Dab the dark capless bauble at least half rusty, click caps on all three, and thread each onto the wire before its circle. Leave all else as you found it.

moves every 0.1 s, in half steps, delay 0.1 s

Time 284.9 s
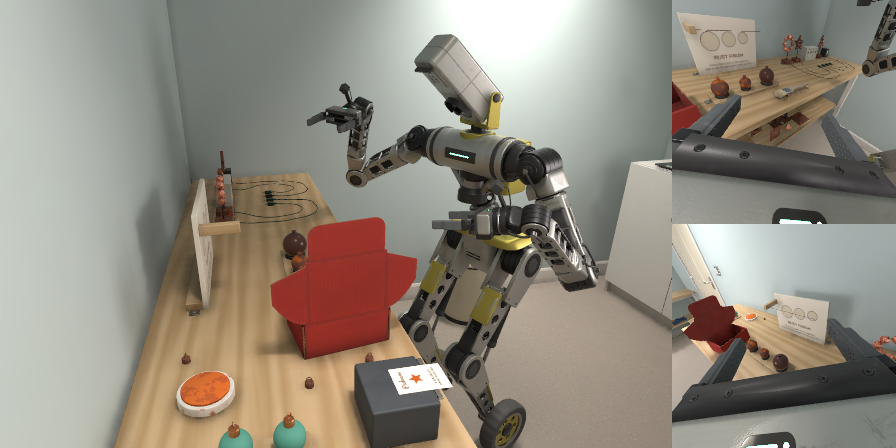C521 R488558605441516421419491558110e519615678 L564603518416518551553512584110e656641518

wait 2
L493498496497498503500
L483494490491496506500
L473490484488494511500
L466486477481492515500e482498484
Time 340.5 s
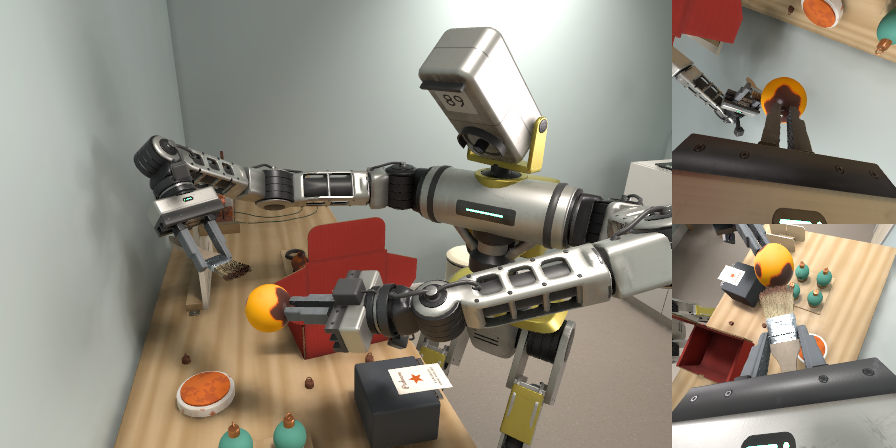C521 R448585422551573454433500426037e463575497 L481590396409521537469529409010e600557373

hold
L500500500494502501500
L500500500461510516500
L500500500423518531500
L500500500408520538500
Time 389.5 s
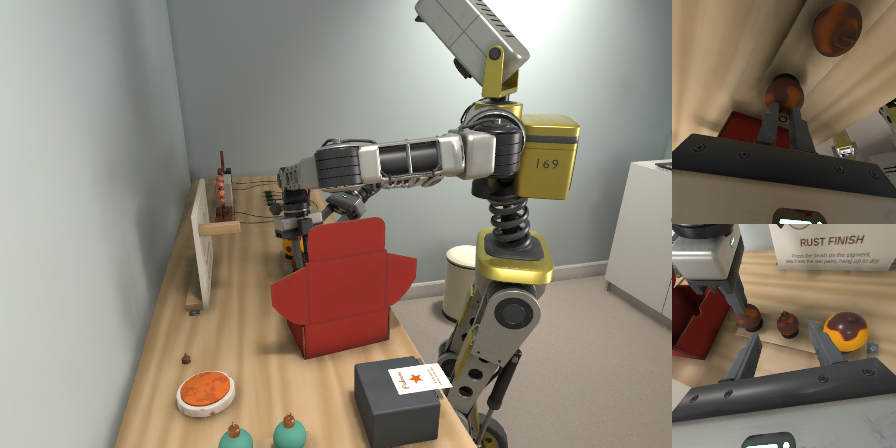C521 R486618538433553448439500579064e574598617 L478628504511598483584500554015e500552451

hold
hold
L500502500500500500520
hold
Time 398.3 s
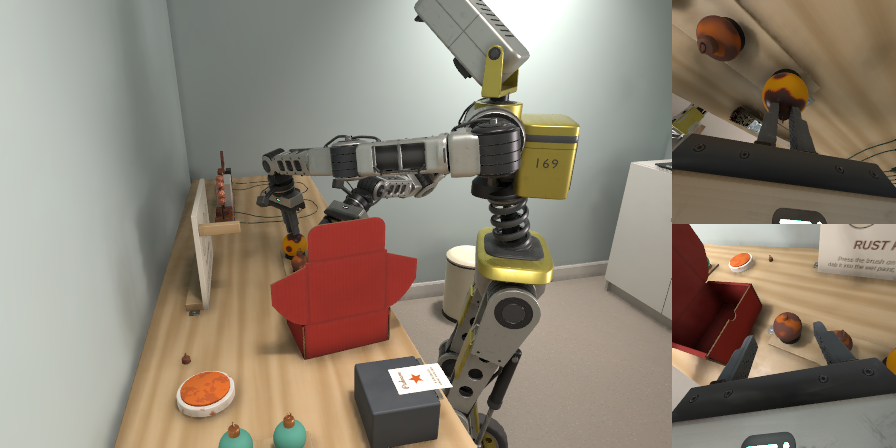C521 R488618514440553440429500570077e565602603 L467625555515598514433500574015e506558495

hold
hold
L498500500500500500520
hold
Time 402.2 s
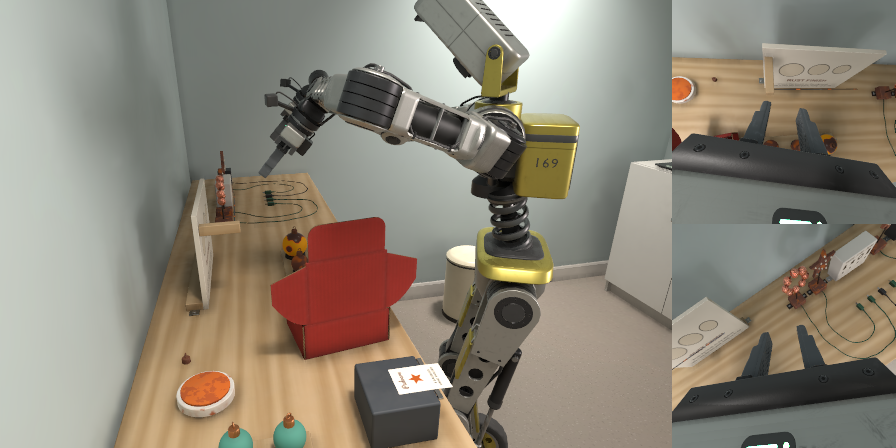C521 R450565603434573513520500598035e545562615 L457567502436577501502500600035e512520432

B501500509
B502500519
R498500499 L500500498 B504500530
B505500540
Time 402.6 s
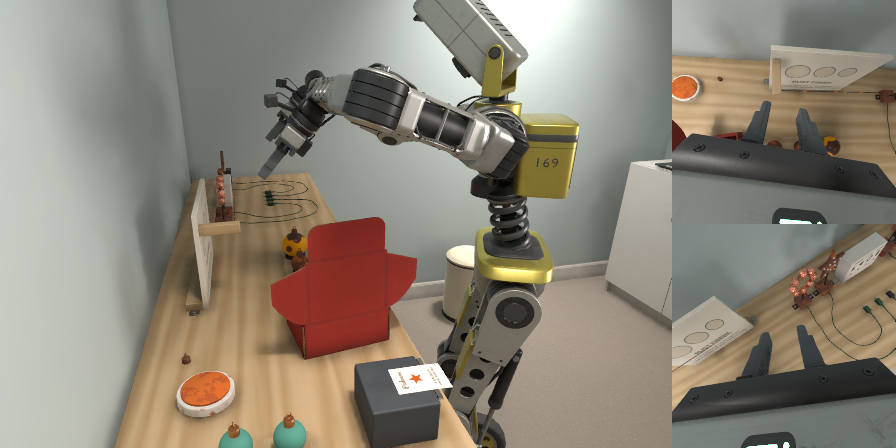C521 R445565595433573510515500599035e539562612 L457567495436577498497500600035e515520428

R499500496 L500500498 B506500548
B506500556
R500498498 L501500498 B507501563
L501500498500498500500 B508501569
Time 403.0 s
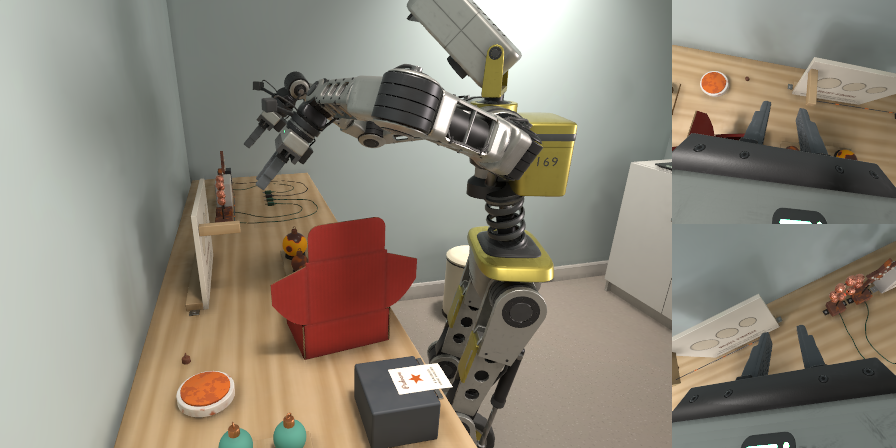C521 R431565568432573498498500600035e521562601 L460567471437577487480500598035e528520415

R500500498 B509501573
B509500576
R500500500 L500500500 B509500579
B509501580
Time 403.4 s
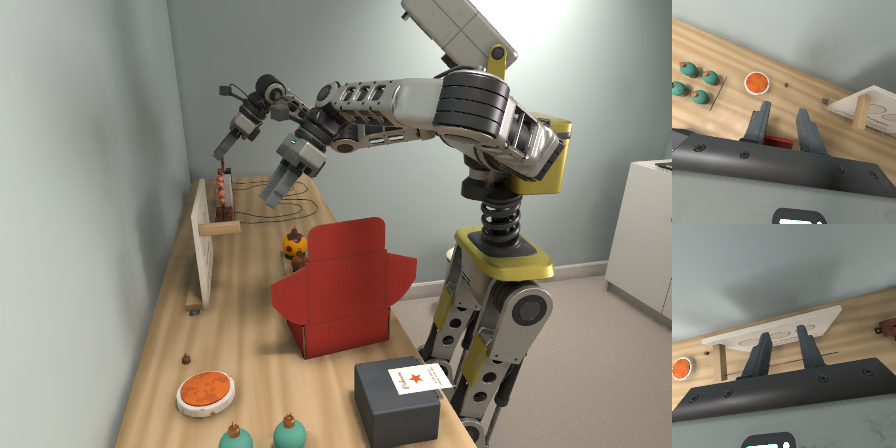C521 R419565528434574483475500597035e499562581 L470567441442577473457500590035e549520402

B509501579
B509501577
B509501574
B508500570
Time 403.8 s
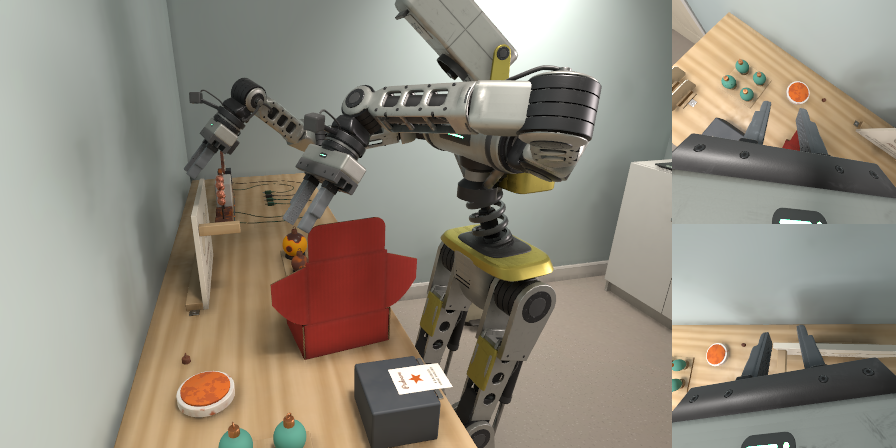C521 R416565491439574470456500590035e486562562 L484567415449577461439500580035e567520395

B508500564
B507500557
R500500502 B506500549
R500500502 L498500500 B504500540
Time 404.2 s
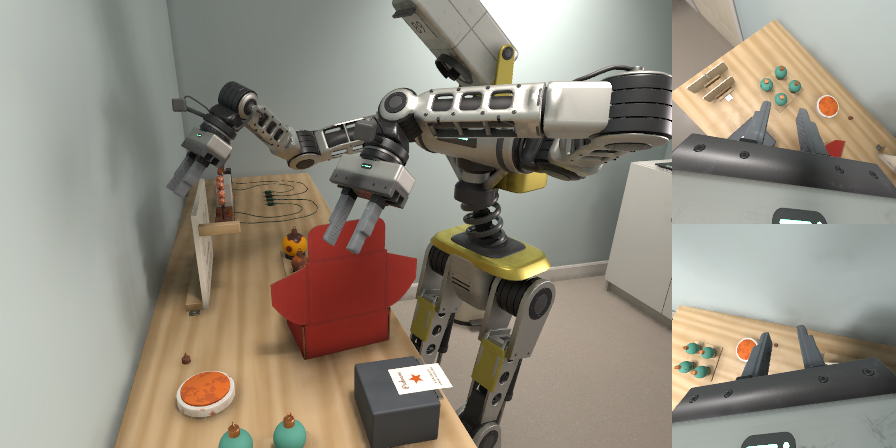C521 R421565457446574459440500580035e476562539 L502567396457577452426500567035e588520391

B503501531
R499500502 L499500502 B503501522
R499500502 B502500512
L497500503
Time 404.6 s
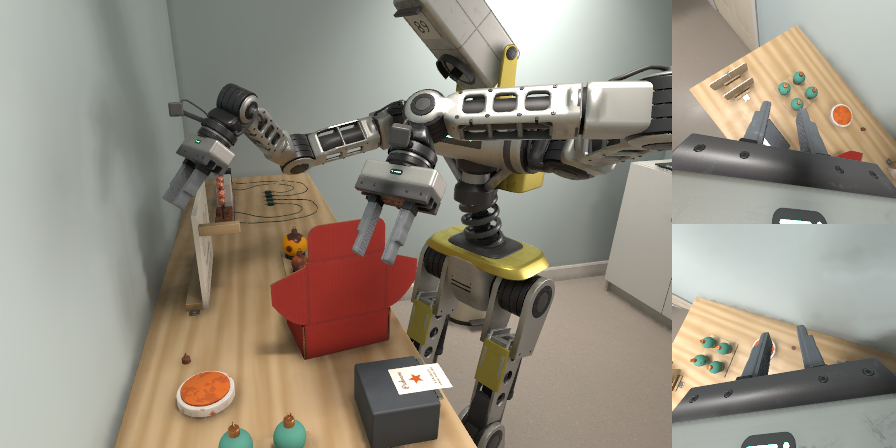C521 R425565442450573454433500574035e472562527 L511567388461577449420500560035e599520391

R499500504
L500498502500502500500
L501500498
L500500498500500500500
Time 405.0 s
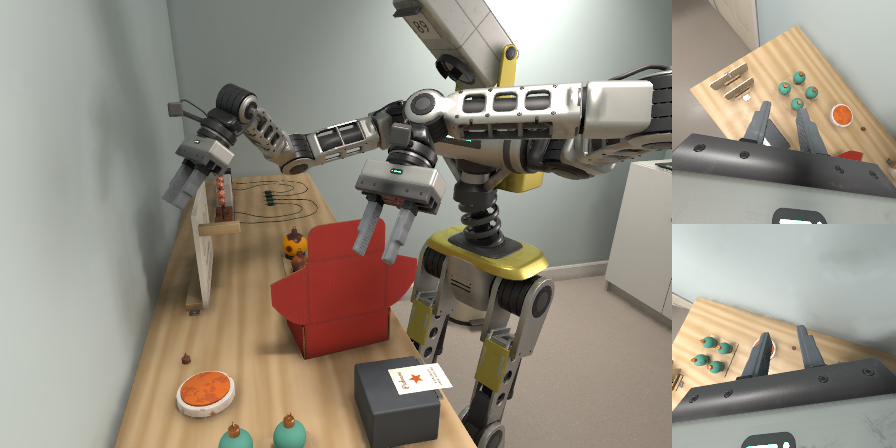C521 R425565443450573454433500574035e472562527 L511567389461577449420500561035e599520391

L500500500
hold
hold
hold
R500516500
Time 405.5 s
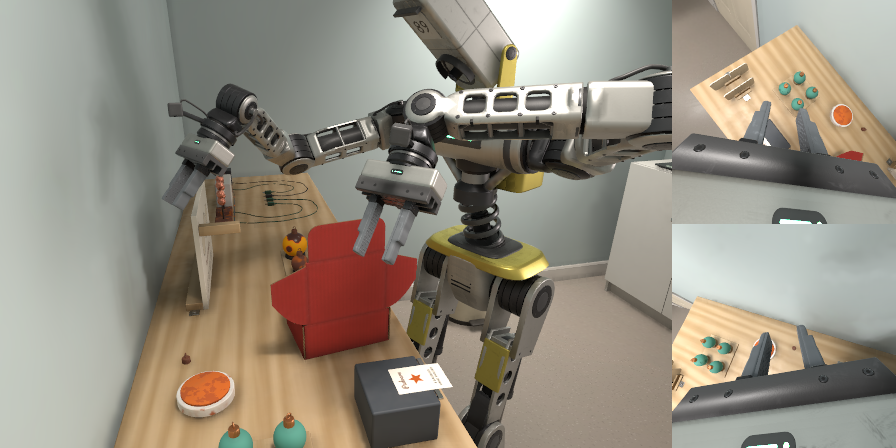C521 R425565442450573454433500574035e472562526 L511567388461577449420500560035e599520391

R500534500
R500558498
R500576498
R500590498
